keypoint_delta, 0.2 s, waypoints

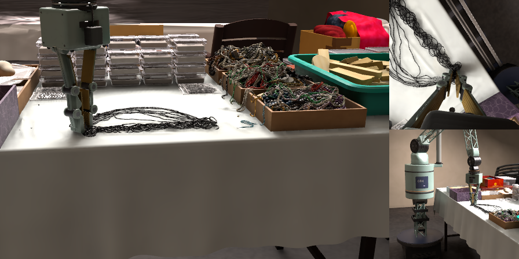R -243 306 1011, 0 100 1, -57 0 -82, 11. Camera 1052, 0 31 95, 100 -1 0

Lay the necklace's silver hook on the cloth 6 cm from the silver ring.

R509466497497499497504499503
